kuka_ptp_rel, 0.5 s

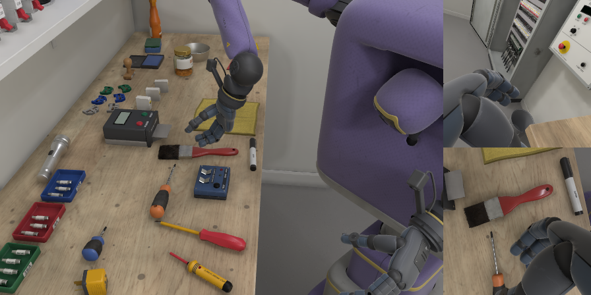R joints -51 115 20 137 47 -67 -93, 361 -401 1044, 81 -25 -52, -56 -12 -82, 46, tips 17 9 106, 26 71 107, 7 71 107. L joints 3 13 -36 134 -14 -75 107, 412 73 1070, 49 -71 -51, -74 -64 20, 83, tips 17 11 104, 26 -92 107, 7 -92 107. Torso joints 469. Camera 804 256 1574, -50 -64 -58, -78 62 0

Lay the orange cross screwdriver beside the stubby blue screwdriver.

R: PTP_REL {A1 0.48, A2 -8.60, A3 0.78, A4 -0.82, A5 -6.71, A6 6.32, A7 12.26}
R: GRIP(46.2)
